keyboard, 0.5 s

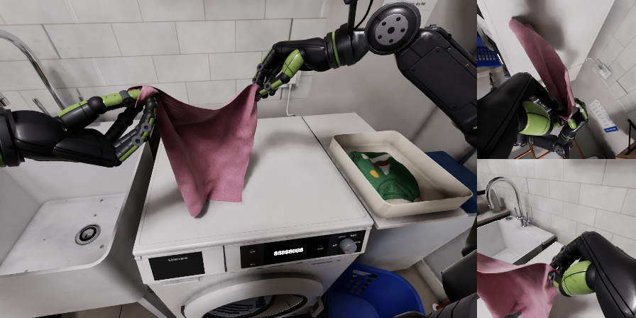R 45 178 410, -64 75 -19, -48 -19 86, 0, tips 15 44 122, 21 55 125, 4 54 124, -12 51 122, -28 53 109. L -140 136 277, 69 -30 66, -21 -95 -22, 0, tips 11 -40 125, 21 -50 125, 4 -51 127, -13 -47 122, -28 -49 110. Base. Head -18 42. Camera 1317, 0 67 74, 100 0 0

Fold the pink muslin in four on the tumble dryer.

L> a1 f2 s3 i1 e1 j1
